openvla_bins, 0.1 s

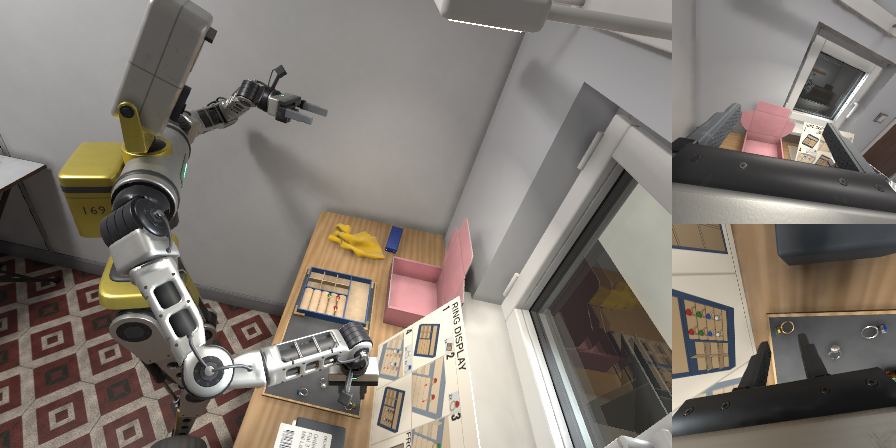R 39 410 881, 0 80 60, -100 0 1, 37. L -56 -301 1012, 92 35 -16, -31 42 -85, 110. Base. Camera 903, 12 -79 -60

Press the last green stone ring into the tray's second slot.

128 128 128 128 128 128 86 128 128 128 128 128 128 255 128 128 128
